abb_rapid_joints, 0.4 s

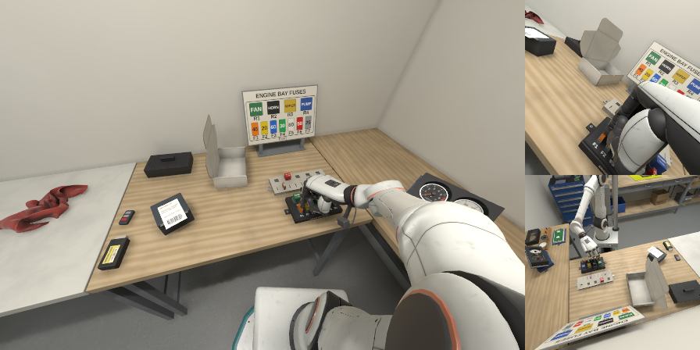R joints 30 -17 144 48 66 -123, 437 9 82, 15 24 -96, 79 56 26, 0, tips 30 63 114, 24 69 177, 9 62 106, -15 57 94, -31 55 85. Torso joints 429. Base. Camera 22 159 640, 72 2 -69, 3 -100 0
MoveAbsJ [30.4,-17.0,143.8,47.8,65.7,-123.5], vmax, fine, tool0;
g_MoveTo 0.0;
Set_thumb [30.0,62.6,113.9];
Set_index [24.2,69.3,177.2];
Set_middle [8.7,61.8,105.9];
Set_ring [-14.5,56.8,93.7];
Set_little [-31.4,55.2,84.7];
Set_torso [429.3];
Set_base [0.0,0.0,0.0];

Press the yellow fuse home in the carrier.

MoveAbsJ [33.2,-15.5,139.8,44.0,69.3,-123.2], vmax, fine, tool0;
Set_thumb [30.1,62.7,113.5];
Set_index [24.3,67.7,176.9];
Set_middle [8.7,61.8,106.0];
Set_ring [-14.5,56.8,93.6];
Set_little [-31.3,55.6,85.0];
